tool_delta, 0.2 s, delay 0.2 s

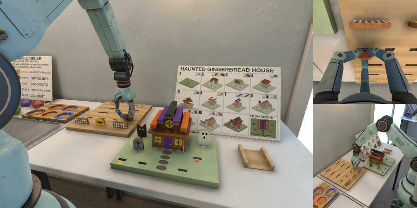R -141 325 731, 2 100 8, -71 -4 71, 12, tips 0 -14 146, 12 7 146, -12 7 146. Base. Camera 373, -1 34 94, 100 2 0

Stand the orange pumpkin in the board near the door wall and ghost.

R498501473500500500488t500504499i495498498m505497498
